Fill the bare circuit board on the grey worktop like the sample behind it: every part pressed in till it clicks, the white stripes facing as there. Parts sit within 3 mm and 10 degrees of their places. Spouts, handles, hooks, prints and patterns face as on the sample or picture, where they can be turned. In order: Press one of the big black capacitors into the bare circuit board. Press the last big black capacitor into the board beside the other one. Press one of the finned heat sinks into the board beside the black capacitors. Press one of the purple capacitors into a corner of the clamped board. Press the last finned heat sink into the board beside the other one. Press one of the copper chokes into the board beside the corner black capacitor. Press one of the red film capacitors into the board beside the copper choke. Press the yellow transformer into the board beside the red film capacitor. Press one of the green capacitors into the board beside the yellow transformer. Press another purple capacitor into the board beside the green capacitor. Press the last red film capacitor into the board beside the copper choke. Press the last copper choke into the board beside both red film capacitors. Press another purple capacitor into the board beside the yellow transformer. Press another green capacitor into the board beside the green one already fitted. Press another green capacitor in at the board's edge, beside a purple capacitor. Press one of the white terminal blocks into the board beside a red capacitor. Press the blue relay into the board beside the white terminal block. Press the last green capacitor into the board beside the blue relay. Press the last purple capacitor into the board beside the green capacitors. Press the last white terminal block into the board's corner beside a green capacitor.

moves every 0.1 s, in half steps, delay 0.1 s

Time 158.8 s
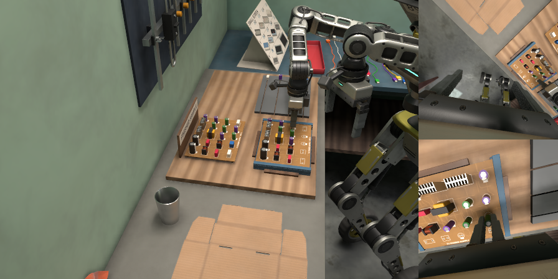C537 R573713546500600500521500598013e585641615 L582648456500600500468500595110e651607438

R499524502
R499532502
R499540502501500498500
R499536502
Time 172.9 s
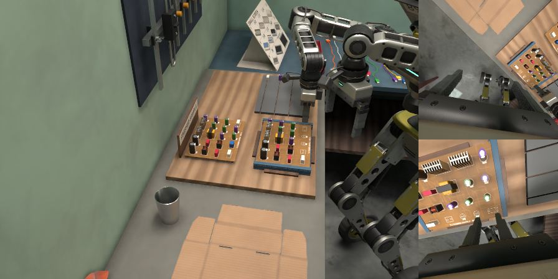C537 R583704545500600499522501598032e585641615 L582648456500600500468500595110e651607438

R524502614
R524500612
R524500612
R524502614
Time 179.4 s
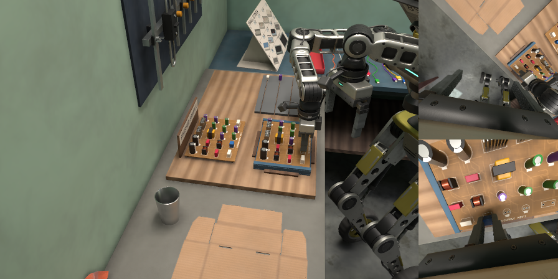C537 R576713512500600500522500598017e580650584 L582648456500600500468500595110e651607438

R500520500
R500524500
R499534502
R501544503
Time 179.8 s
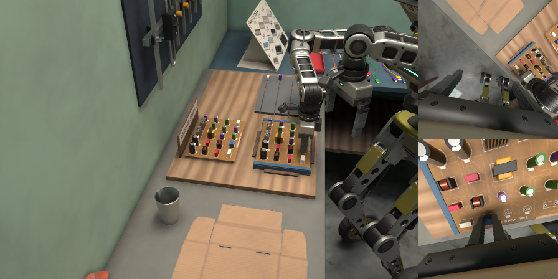C537 R576715512500600500522500597017e580650584 L583648456500600500468500595110e651607438

R501542503
hold
hold
R500536504
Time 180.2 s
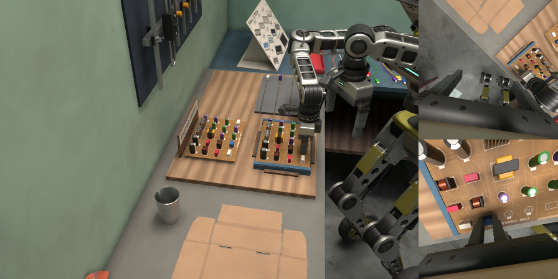C537 R576716512500600499522501597017e580651583 L583648456499600500468500595110e651607438

R500534504
R501520503
R501506503
R501502503
R501502503500500500510
R499502502502500501507
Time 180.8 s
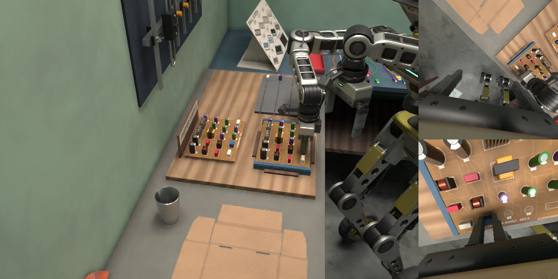C537 R576716512500600499522501598017e580651584 L582649456500600500468500595110e651608438

hold
hold
hold
hold
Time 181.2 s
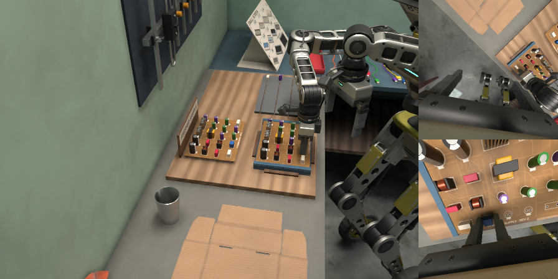C537 R576716512500600500522500598024e580651583 L582648456500600500468500595110e651607439

R501474503
R502450510500504500500
R508444538500518500500
R515458567500532500504
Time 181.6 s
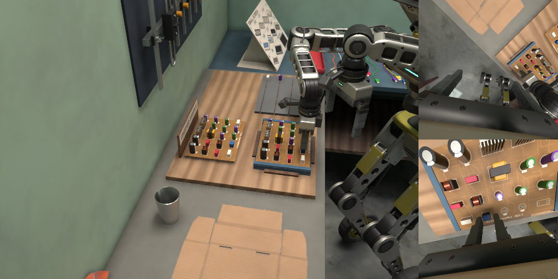C537 R576709514500600500525500597024e580648585 L582648456500600500468500595110e651607439

R518476590500552500500
R521492600498568499500
R522500607501582498500e523488605
R522500607501590498500
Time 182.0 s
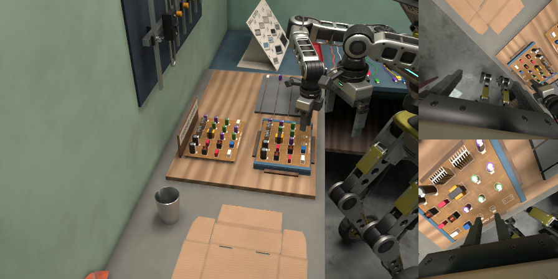C537 R581705536500600500568501573028e583644608 L582648456500600500468500595110e651607438

R522500607501594498500
R522502607501594498500
R522502607501594498500
R522502607500594500500
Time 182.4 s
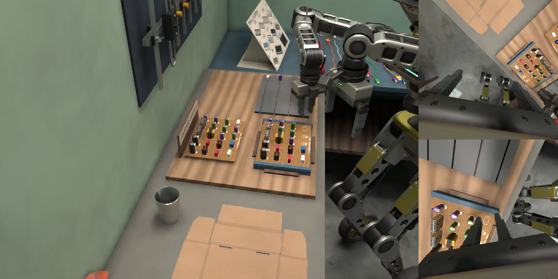C537 R585705556500600499597500522028e590645625 L582648456500600500468500595110e651607438

R522500607502596501500
R522500607503596499500
R522500607501594498500
R522500607501594498500
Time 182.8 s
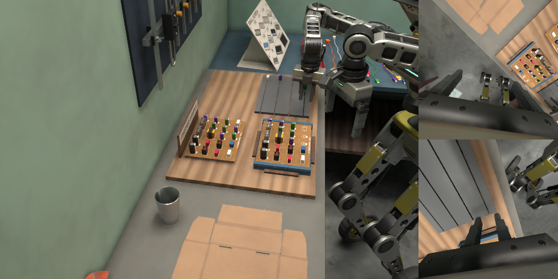C537 R590705579500600500589500454028e607649646 L582648456500600500468500595110e651607438

R522500607500594500500
R522500607503594499500
R522500607503592499500e621532533
R522504607503590499500e617538521
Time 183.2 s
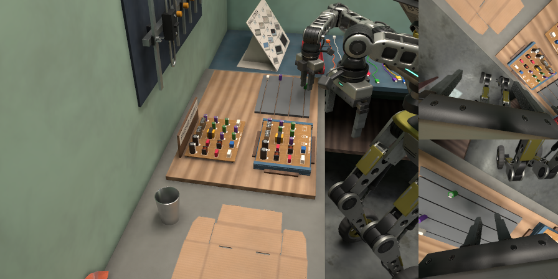C537 R594705601500600500539500408028e632654660 L582648456500600500468500595110e651607438

R521512600500580500500
R519522588500566500500
R514530560503544499500
R507532531503526499500
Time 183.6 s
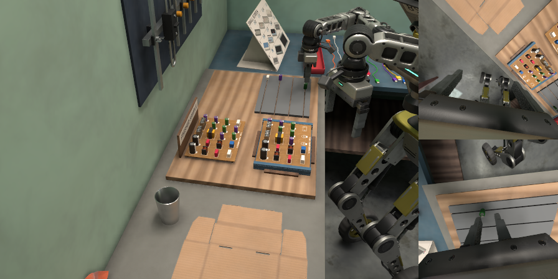C537 R599708621500600499486499401028e656661663 L582648456500600500468500595110e651607438

R500522511500512500500
R499508502500504500500
hold
R500500500
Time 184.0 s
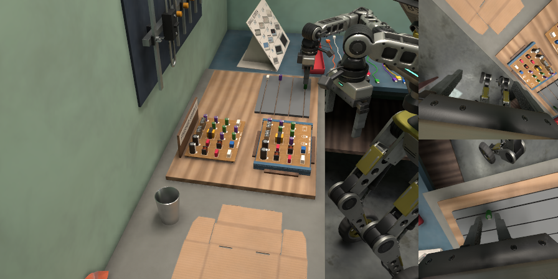C537 R599712623500600500477500403028e660661663 L582648456500600500468500595110e651607438

R500504500
R500516500
R501530498
R501532498e502502501
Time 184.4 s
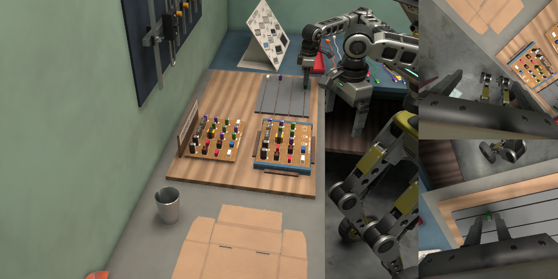C537 R599714623500600500478500403028e660661663 L582648456500600500468500595110e651607438

R500526500e502504501
Re502502501
R500504500
hold
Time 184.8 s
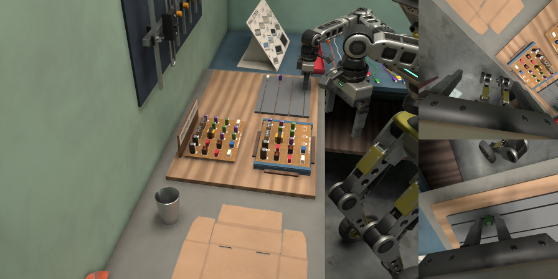C537 R599719623500600500478500403028e660661663 L582648456500600500468500595110e651608439

R500500500500500500472
R500500500
hold
hold
hold
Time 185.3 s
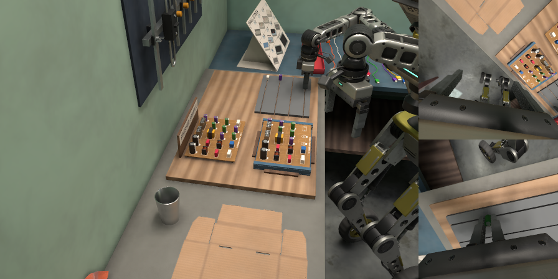C537 R599719623500600500478500403013e659661663 L582648456500600500468500595110e651608439

hold
R499476493500498500500
R496452483500492500500
R491452455500474500500
R483466426500454500500
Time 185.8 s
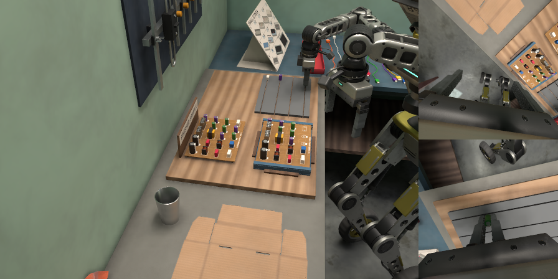C537 R599712621500600500482500402013e658661663 L582648456500600500468500595110e651608439

R480482407500432500500
R479494400500416500500
R478500397498406499500
R478500397498400499500
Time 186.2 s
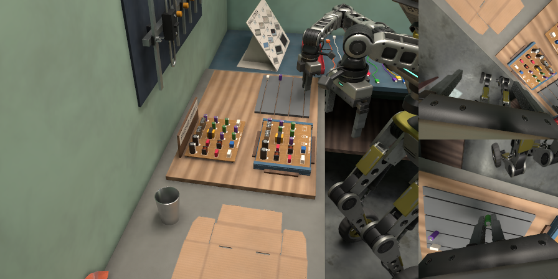C537 R595709601500600501534501406013e638656661 L582648456500600500468500595110e651608439

R478500397497398501500e383468449 Le501500498
R480500398497400501500
R477498399499400502500
R480500398500400500500
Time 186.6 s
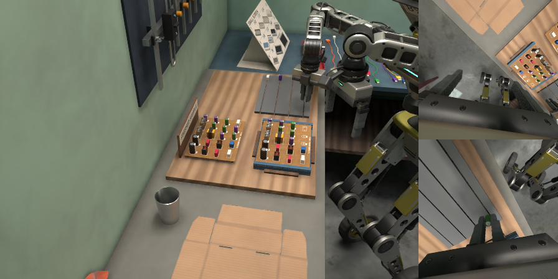C537 R589709577500600500593500463013e607648646 L582648456500600500468500595110e651608439

R478500397500400500500
R479500396498400499500
R480500398498398499500e434488403
R478498397497398501500e445490403
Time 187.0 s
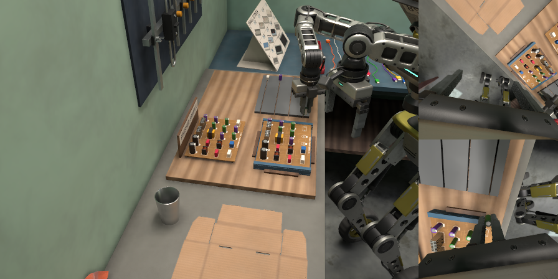C537 R586709557501600500597499526013e593646631 L582648456500600500468500595110e651608439

R478500397499398502500e454490403
R480502398500402500500
R480502403500412500500
R480506409498424499500
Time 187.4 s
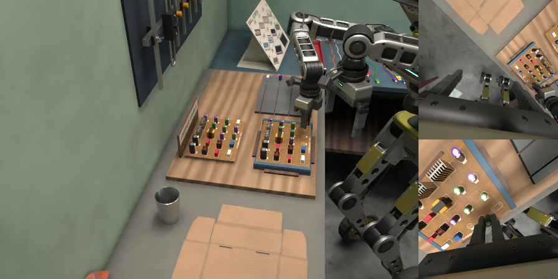C537 R581709536500600501555499584013e583644610 L582649456500600500468500595110e651608438

R485516433497446501500
R491522459499466502500
R496516483499484502500
hold
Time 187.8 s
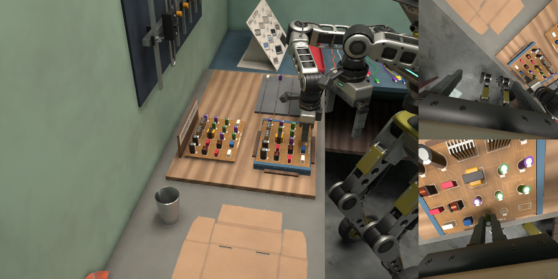C537 R579713523500600500522500597013e580647595 L582648456500600500468500595110e651608438

R500500500
hold
hold
R500506500
R500512500
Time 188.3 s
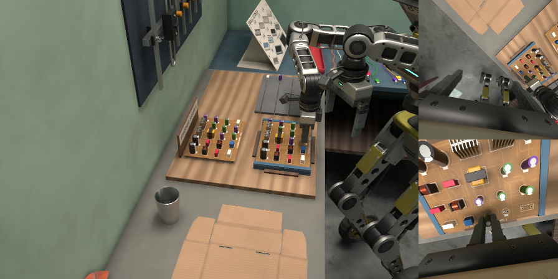C537 R579713523500600500522500598013e580647594 L582648456500600500468500595110e651608438

R500520500
R500526500
R499534502
R499540502
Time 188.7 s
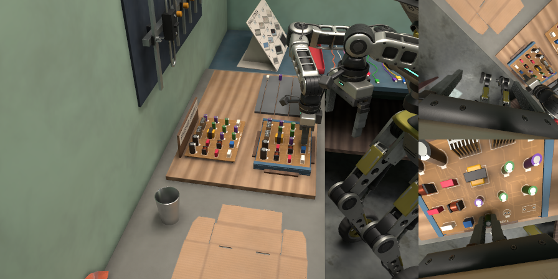C537 R579715523499600499522501598013e580648594 L583648456500600500468500595110e651607438

R501540503
hold
hold
R499518502
R499506502
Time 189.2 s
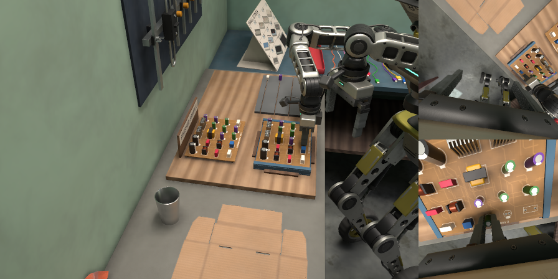C537 R579715523499600499522501598013e580649594 L583648456499600500468500595110e651608438

R499502502
R499502502501500498510
R499502502501500498507
hold
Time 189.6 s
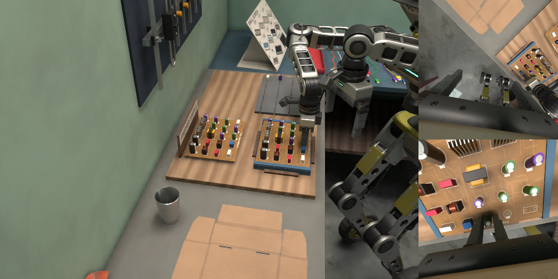C537 R579716523500600500522500598023e580649594 L582648456500600500468500595110e651608438

hold
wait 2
R500472500
R500444504500502500500
R500434526499510502500
